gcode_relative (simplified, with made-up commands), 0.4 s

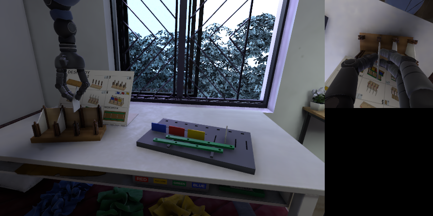R 676 -27 188, -3 -1 -100, -46 89 0, 0, tips 0 -12 176, 15 11 178, -15 10 178. Base. Camera 147 -626 367, 89 34 -31, 36 -93 1

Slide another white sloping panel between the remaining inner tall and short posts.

G91 G1 X0.2 Y-0.7 Z-7.5 A0.0 B0.0 C0.0 S0.4
